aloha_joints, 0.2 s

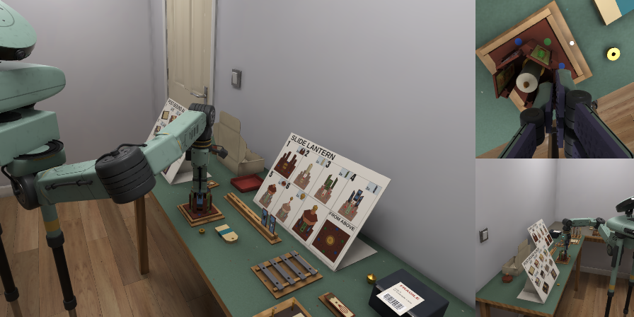R joints 27 110 -78 109 -67 94 76, 604 228 940, 0 0 -100, 16 -99 0, 1. Torso joints 598. Base. Camera 829 -654 1438, -11 91 -39, 99 15 6
[0.480, 1.921, -1.361, 1.907, -1.168, 1.647, 1.320, 0.01, 0.598, 0.000, 0.000, 0.000]

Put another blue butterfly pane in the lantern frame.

[0.481, 1.915, -1.370, 1.914, -1.176, 1.638, 1.323, 0.00, 0.598, 0.000, 0.000, 0.000]
